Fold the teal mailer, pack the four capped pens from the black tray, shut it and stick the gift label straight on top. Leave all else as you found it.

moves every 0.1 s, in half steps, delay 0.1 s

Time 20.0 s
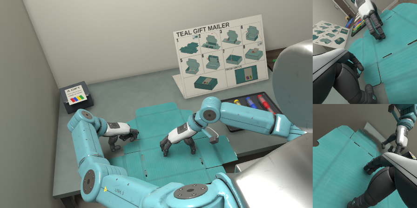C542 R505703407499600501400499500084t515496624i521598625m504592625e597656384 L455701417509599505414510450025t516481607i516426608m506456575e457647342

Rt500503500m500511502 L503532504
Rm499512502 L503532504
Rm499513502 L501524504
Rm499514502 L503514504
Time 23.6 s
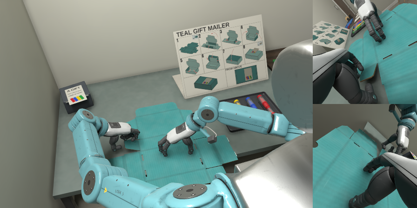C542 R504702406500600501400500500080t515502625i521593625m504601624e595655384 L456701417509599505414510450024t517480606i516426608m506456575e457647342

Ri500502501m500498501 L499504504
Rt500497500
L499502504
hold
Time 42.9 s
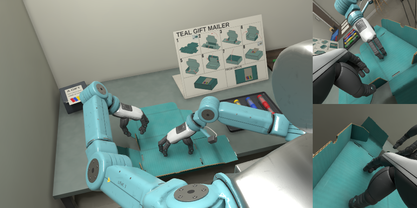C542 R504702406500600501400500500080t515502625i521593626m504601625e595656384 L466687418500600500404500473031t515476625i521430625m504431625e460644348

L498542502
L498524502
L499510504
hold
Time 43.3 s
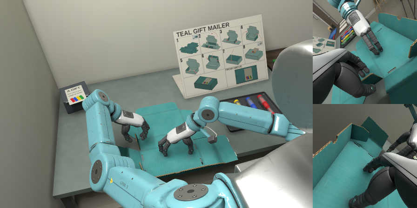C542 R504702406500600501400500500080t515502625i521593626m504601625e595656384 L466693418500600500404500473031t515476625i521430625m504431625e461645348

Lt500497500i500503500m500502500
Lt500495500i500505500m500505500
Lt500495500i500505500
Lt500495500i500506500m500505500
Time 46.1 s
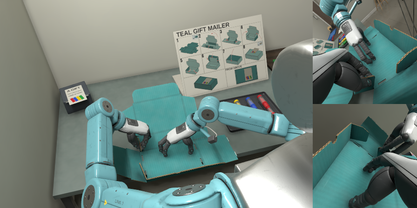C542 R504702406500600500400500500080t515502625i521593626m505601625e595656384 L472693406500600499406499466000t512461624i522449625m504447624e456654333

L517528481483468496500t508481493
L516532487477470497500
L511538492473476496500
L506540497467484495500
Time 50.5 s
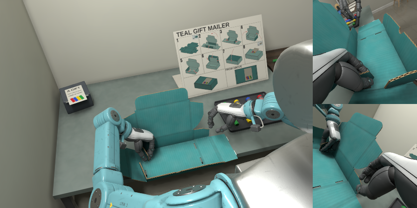C542 R538687422456590503434466567012t515534623i521560624m504562625e640668376 L476702403506597476416492446000t517462625i522449625m504449623e460657335

R481538537504522516500
R485548522503514510500
R491552509
R494536503
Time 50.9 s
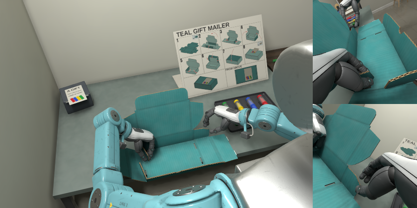C542 R535695427449586510445459573018t515530624i521563625m504564625e636673370 L476702403506597476416492446000t517462625i522449625m504449623e460657335

R496516503
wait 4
R497504505
R495506507
hold
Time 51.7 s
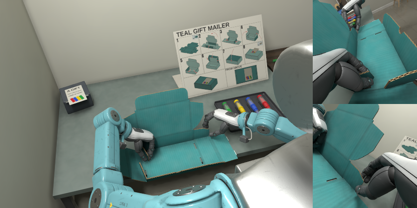C542 R535697427449586510445459573018t515530624i521563625m504564625e635673369 L476702403506597476416492446000t517462625i522449625m504449623e460657335

hold
R497502505
Re509490517
Re522474535
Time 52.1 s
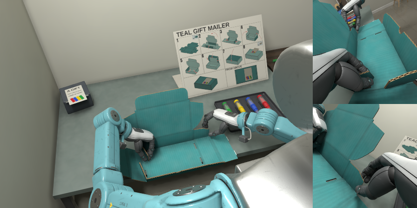C542 R535697427449586510445459573018t515530624i521563625m504564625e636672370 L476702403506597476416492446000t517462625i522449625m504449623e460657335

Re527462546
Re526456549
Re519454548
Re515454546
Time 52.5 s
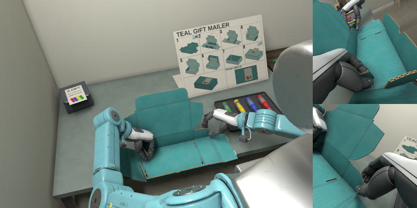C542 R535697427449586510445459573018t515530624i521563625m504564625e641664380 L476702403506597476416492446000t517462625i522449625m504449623e460657335

Re511454545
R498504500e508456539
R501502482501502496500e509478517
R504502457505504491500e509506491
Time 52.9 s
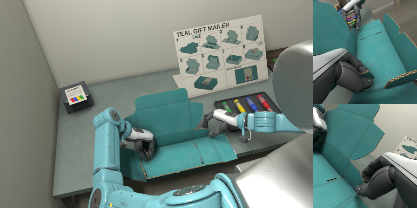C542 R535697426450586511445459573018t515530624i521563625m504564625e643656387 L476702403506597476416492446000t517462625i522449625m504449623e460657335

R497504442510510486500e495528479
R485504440513516482500e472536476
R471502444513522478500i500499500
R460500451513528478500
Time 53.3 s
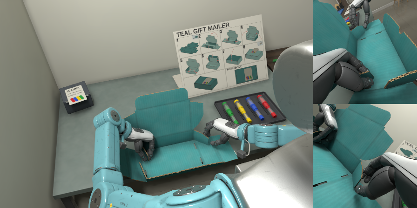C542 R534698413463590523448459575019t515530624i521564625m504564625e638663382 L476702403506597476416492446000t517462625i522449625m504449623e460657335

R452502463511532480500i500498500
R447502472509534480500e389524479
R443502484506536485500e384510481
R439502497503538491500e383504475
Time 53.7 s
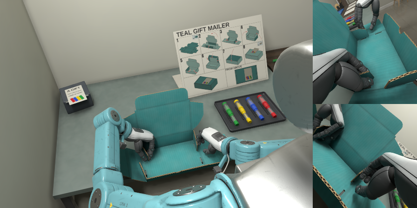C542 R524697407482591537463459583018t515530624i521562625m504564625e616668377 L476702403506597476416492446000t517462625i522449625m504449623e460657335

R440502507499536496500i501500500e391492478
R446502514500534498500e403476489
R457502521500528500500e421468500
R467502523500520500500i500501500e440468505
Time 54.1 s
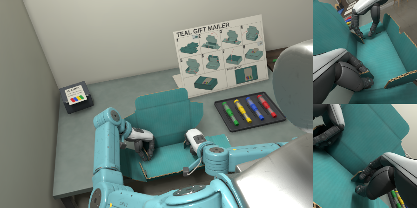C542 R514697409492591540483459590018t515530624i522562625m504564625e595665374 L476702403506597476416492446000t517462625i522449625m504449623e460657335

R479500519500512500500e465476509
R491500509500502500500e490486512
R511498494500488500500e525500518
R530492481498478500500e559508525
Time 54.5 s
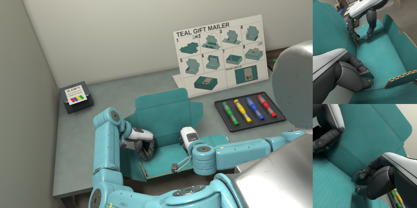C542 R513696410493591541485459590018t515530624i521563625m504563625e593662377 L476702403506597476416492446000t517462625i522449625m504449623e460657335

R545486479498470498500
R554480484498468498500t500498500i500503500m500502500
R559476491496468499500t500492500i500509500m500508500
R561474499493468495500i500508500
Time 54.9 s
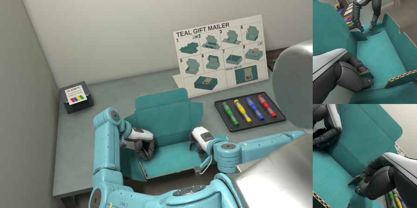C542 R524692406485592537466460585024t515528624i521566625m504566625e611662384 L476702403506597476416492446000t517462625i522449625m504449623e460657335

R559472505487466492500e591466541
R555472506482468491500e585456540
R543476493482474491500
R532486473484482488500
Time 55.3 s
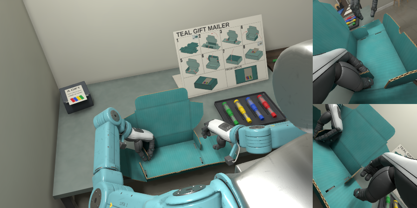C542 R536686404483596524445471579034t515522624i521571625m504571625e628655391 L476702403506597476416492446000t517462625i522449625m504449623e460657335

R522496448484488488500
R516504431482492487500
R501514443486494488500e481508497
R489524467491498493500e477508497
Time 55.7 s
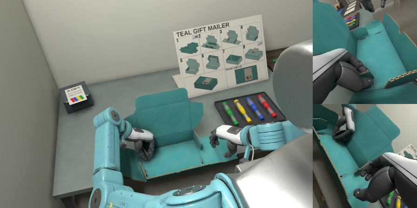C542 R540686391490599513438484577034t515522624i521571625m504571625e628656391 L476702403506597476416492446000t517462625i522449625m504449623e460657335

R474538490493500497500e474512492
R464546502495498497500
R469536509498492498500
R484518515500484500500
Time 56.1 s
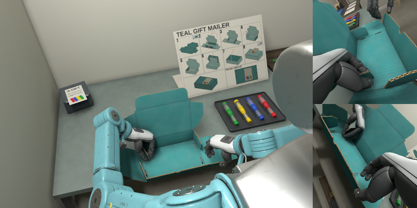C542 R534694390492599509436488575034t515522624i521571625m504571625e624658389 L476702403506597476416492446000t517462625i522449625m504449623e460657335

R494506525500474500500
R497500533500464500500
R491498534500460500500
R484500531498460500500
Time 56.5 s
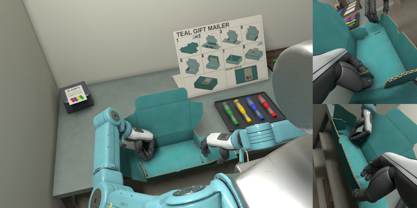C542 R533694395490599508420488558035t516522624i521571625m504571625e629652393 L476702403506597476416492446000t517462625i522449625m504449623e460657335

R478502528498462500500t499501500
R476504526500462500500e498460525
R465508526500462500500t499502500
R459512524498464500500t499503500
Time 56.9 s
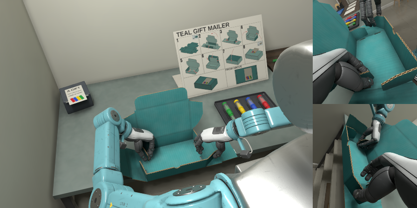C542 R528694399489599505407488534036t515520625i521571625m504571625e628644398 L476702403506597476416492446000t517462625i522449625m504449623e460657335

R468508517498476500500
L497530496
Rt500503499
hold
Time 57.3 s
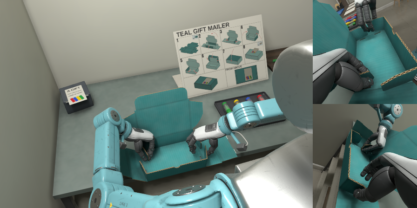C542 R524695401488599503404488523035t515522625i521571625m504571625e625642400 L476702403506597476416492446000t517462625i522449625m504449623e460657335

Rt500503499
R497504505500500500500
hold
hold
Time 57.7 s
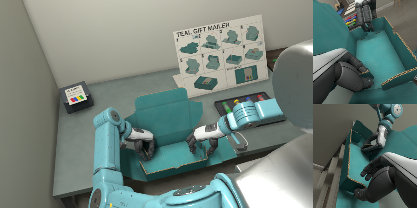C542 R524695401488599503404488524034t515523624i521571625m504571625e625642400 L476702403506597476416492446000t517462625i522449625m504449623e460657335

R474508502500490500500
R451516499500480500500
R442520491500476500500t500501500
R446518480500476500500
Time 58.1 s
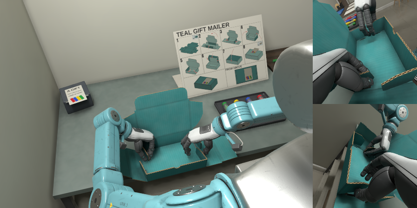C542 R517698400488599502402488512033t515523624i521571625m504571625e618641400 L476702403506597476416492446000t517462625i522449625m504449623e460657335

R457514470500482500500
R469512468500488500500
R480508475498492500500t501500501
R490504487
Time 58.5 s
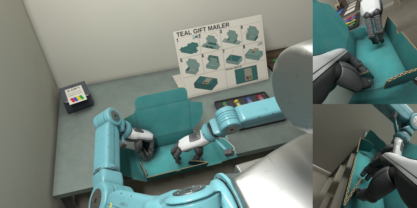C542 R510700393488599501401488502034t514523624i521571625m504571625e610641399 L476702403506597476416492446000t517462625i522449625m504449623e460657335

R501500508500504500500
R512496526500508500500
R524488539500514500500
R534482539500518500500
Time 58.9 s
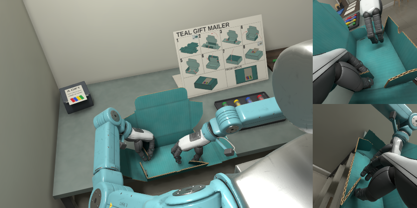C542 R513698397487599501401487507033t515523625i521571625m504571625e613641400 L476702403506597476416492446000t517462625i522449625m504449623e460657335

R542480534500522498500t501499500e546492507
R545480528498524498500t500498499i500502500m500502500e547494505
R543478520496524501500t500492499i500507500m500507500e549498501
R541476514492524503500t500487500i500512500m500512500e548504499
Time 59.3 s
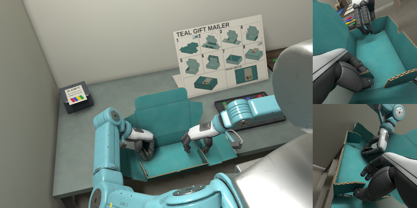C542 R522693402488599502404487524039t515520624i521574625m504574625e623640401 L476702403506597476416492446000t517462625i522449625m504449623e460657335

R530474510483526507500t500483500i500516500m500516500e542506496
R517474507476526512500t500487500m500512500e534506495
R507474509474526514500
R503478510474524514500
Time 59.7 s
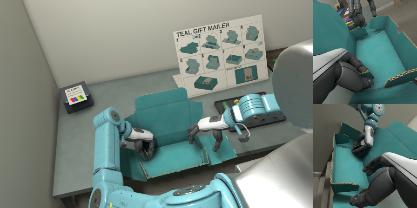C542 R527687403479597491411485543071t515504624i522590625m504590625e631641400 L476702403506597476416492446000t517462625i522449625m504449623e460657335

R499484508474522518500
R497492507475522522500
R495496507475520524500
R493496509477520524500
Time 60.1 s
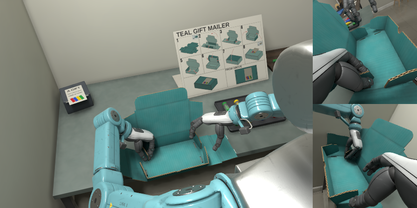C542 R526684403463590478422482560072t515503624i522590625m504590625e636646396 L476702403506597476416492446000t517462625i522449625m504449623e460657335

R491496509477520524500
R489498508477520524500
R489498508477522524500
R491498505475522524500
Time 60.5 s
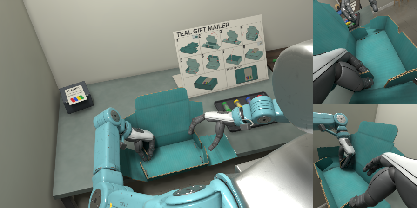C542 R524682404444578471435481574072t515503624i522590625m504590625e639654391 L476702403506597476416492446000t517462625i522449625m504449623e460657335

R490500503475520524500
R489502506478520526500
R488504504482522527500
R490506502484522529500
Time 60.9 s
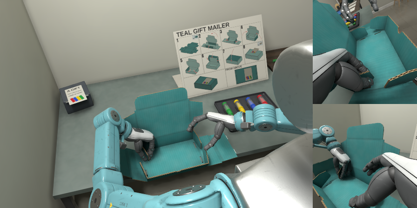C542 R522681404427561469451483585072t515503624i522590625m504590625e639663382 L476702403506597476416492446000t517462625i522449625m504449623e460657335

R490506500486520530500
R490508500488520530500
R490510498489522532500
R490512498489524532500
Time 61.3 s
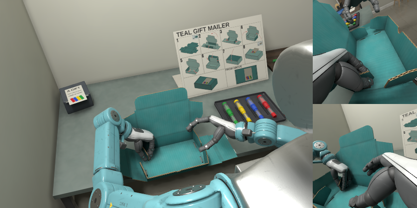C542 R519681404411539477468482593072t515503624i522590625m504590625e637675366 L476702403506597476416492446000t517462625i522449625m504449623e460657335

R491512497490522530500
R492514499490520530500
R492520501491512532500
R494524501493504531500
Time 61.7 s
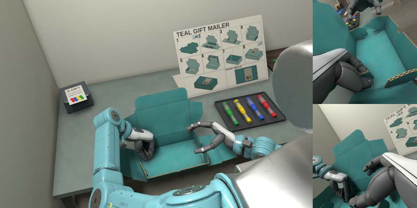C542 R518683403402517487485484597072t515503624i522590625m504590625e630682350 L476702403506597476416492446000t517462625i522449625m504449623e460657335

R496516503495500521500
hold
R497502505
R497502505500500500500
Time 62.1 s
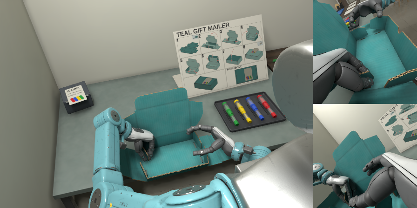C542 R518684403401507487486484598072t515503624i522590625m504590625e629682350 L476702403506597476416492446000t517462625i522449625m504449623e460657335

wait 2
R499510508500498500500t500501500
R502522514500496500500
R502526516t500506500i500494500m500494500
R502520510t500511500i500488500m500489500
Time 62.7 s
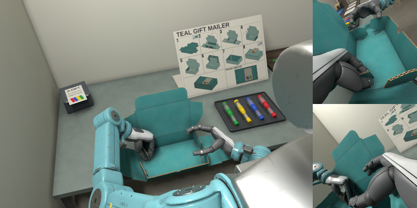C542 R518687404401507485484484597072t515504624i522590625m504590625e630681353 L476702403506597476416492446000t517462625i522449625m504449623e460657335

R499512506t500512500i500488500m500488500
Rt499511500i500488500m500488500
R497506507t499510500i500490500m500489500
R497506507t499508500i500495500m500494500
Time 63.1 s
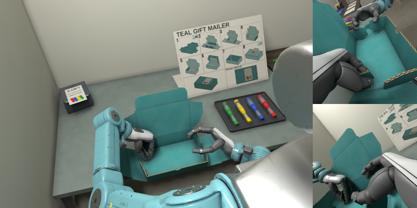C542 R518688405401507485484484598043t516517624i521574625m504575626e630681354 L476702403506597476416492446000t517462625i522449625m504449623e460657335

R497506507t499502500i500497500m500496500
R497506505t499503500
R497510507t499503499i500497499m500498499
R497516507t500509498i499493499m500496499
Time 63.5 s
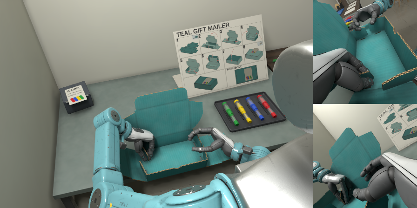C542 R518689406401507485484484597032t516523625i521570625m504569626e630681354 L476702403506597476416492446000t517462625i522449625m504449623e460657335

R497520507t498501500i499500500m500501500
R497524505t497497501i500502501m500501501
R497528505
R496530503t495494501m500502500
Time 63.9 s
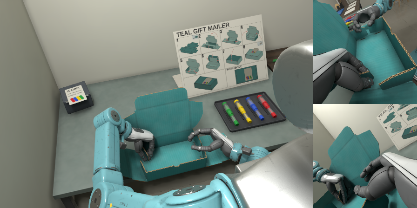C542 R518691407401506485484484597026t519528624i521569625m504568625e629680356 L476702403506597476416492446000t517462625i522449625m504449623e460657335

R498534502t494494501
R498534502t492493500
R500536502t491492500 L495532497
R500534500t490491500
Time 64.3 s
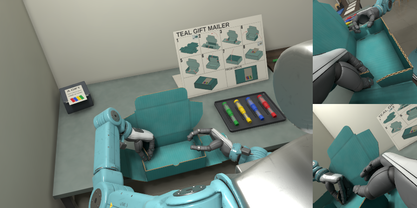C542 R518691407401506485484482597026t520528625i521569626m506569625e628680356 L476702403506597476416492446000t517462625i522450625m504449623e460657335

Rt489491500
Rt488490500m498502501
R500534498496500499500t487490499
Rt486490499
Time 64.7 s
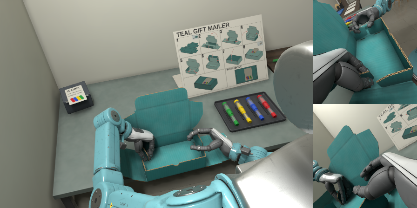C542 R518691407401507485484483597028t519527625i521569626m506569625e628680357 L476702403506597477416492446000t517462625i522450625m504449623e460657335

Rm497501500
Rt486490499 L495530497492500501500t501477490i498514494m500504499
Rt486490499m497501500 L497520496503498504500t503466482i497521489m501508497
R502538498t486490499m497501500 L499510494517498507500t502471487i495518491m501506498
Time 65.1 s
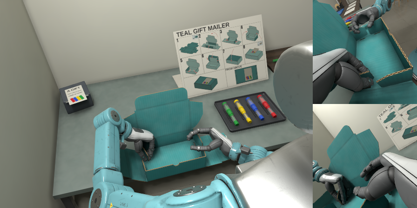C542 R517691408401507485484483597029t517526624i521569626m505570626e628680357 L476702403506597477416492446000t517462625i525450625m504449623e459658333

Rt485490499 L501504494526500508500t500490497i497506497m500502499
R503536495m497501500 L501498494527500506500t500501500i500499500m500500499
R503534495t485491498 L499480492520496501500t500501500i500498500m499499499
Rt485492498 L495462491516494498500t501501500i500498500m500498499
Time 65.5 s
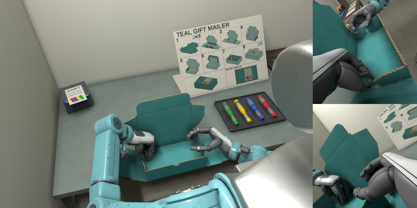C542 R517691408401507485484483597032t516523625i521569626m504570625e629680357 L476701402500600496417498444000t516464625i523449625m504448623e457661323

Rt486494498 L492452489514492496500t501501500i500497500m500498500
L488452488513490494500
Rt487495498m498498499 L474450478511482490500t500507499i500490500m500492500
R503536493 L459448468510476486500t499513499i499485501m499483501
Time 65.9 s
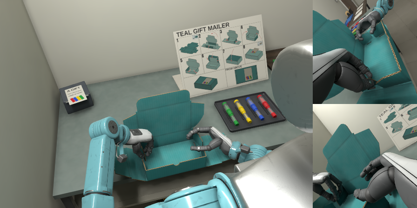C542 R517690408401507485484483597033t514522624i521569626m503571626e629680357 L474691400504600506421507439006t516466625i523446625m504444624e453660314

Rt493497499m499499499 L450448461510472484500t499516499i499482500m500481501
Rt499504500i500497499m500498500 L445452460508470485500t499514500i499483500m500484501
Rt501508499i500494499m501497500 L444466464508468489500m500492501
Rt499509498i500493498m500496499 L441480471509466491500
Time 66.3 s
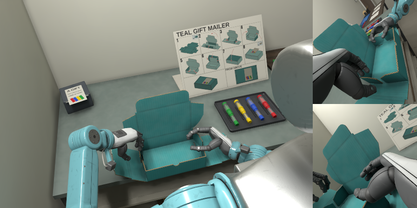C542 R517691408401507485484483597028t518526624i521567625m505571625e629680357 L464680391512598515437519424043t515482624i522425625m504423625e449658299

Ri500497499m499496499 L438490475507466493500
Rt495500500i500501500m498497500 L436498479505466495500
R502530500t495497501i500503501m498499500 L438506481506466497500
Rt494496501i500504501 L443512482506468497500e523516464
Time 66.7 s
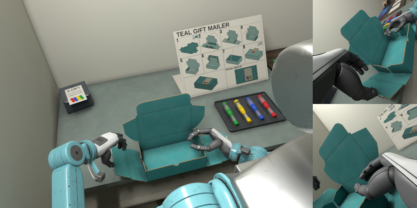C542 R517691407401507485484483597019t521532623i521564624m506568625e629680356 L451678386512597524459526413048t515485624i522421625m504422625e450658288

Rt494496501m498500500 L455524487504476499500
R500532498t494496501 L471538492502486500500
Ri500501500 L484554498
Rt494496500i500501500 L492558501
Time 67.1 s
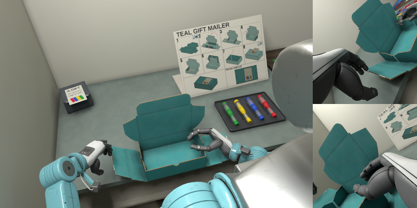C542 R517692407401507485484482597024t522530624i521567625m506569625e628680356 L443683383509596528473529408048t515485624i522421625m504422625e455661285

Ri500501500 L496540503
L498518502
R502532498
Ri500501500
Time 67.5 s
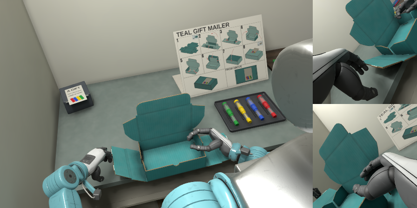C542 R517692407401507485484482597024t522529623i521568625m506569625e628680356 L442690383509596528472529408048t515485624i522421625m504422625e456663285

Rm498500500
L513500504
Rt493496501 L538498508502500498500
L552492512506506497500
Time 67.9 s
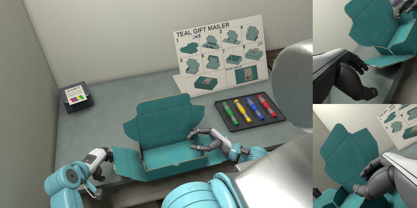C542 R517692407401507485484482597025t522529624i521569625m506570625e628680356 L445689384509595529473530409048t515485624i521422625m504422625e457664284

L553486514508518497500i500499500
L542476522510528497500
L534474523510534497500
L530478524514536496500
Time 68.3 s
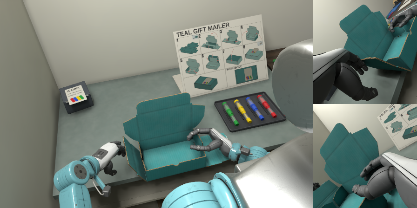C542 R517692407401507485484482597026t522528624i521569625m506570625e628680356 L455685387516593533458537417048t515485624i521422625m504422625e457664288

L530484524516536496500
L530490526518536497500
L532496525518534499500
L533498527518534501500
